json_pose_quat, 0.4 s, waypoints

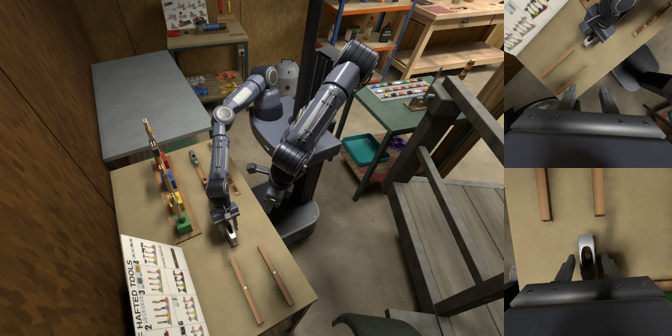R 487 305 785, -1 34 -94, 100 0 -1, 49. L 375 428 1082, 12 -12 -98, -71 -71 0, 43. Base. Camera 622 800 1746, -30 -60 -74, -89 45 -1
{"right": {"position": [0.487, 0.305, 0.785], "rotation": [0.125, -0.696, -0.697, -0.121], "gripper": 0.049}, "left": {"position": [0.375, 0.428, 1.082], "rotation": [0.033, 0.920, -0.382, 0.081], "gripper": 0.043}, "base": [0.000, 0.000, 0.000]}

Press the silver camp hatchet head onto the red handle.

{"right": {"position": [0.487, 0.305, 0.771], "rotation": [0.125, -0.696, -0.697, -0.122]}, "left": {"position": [0.374, 0.428, 1.082]}}
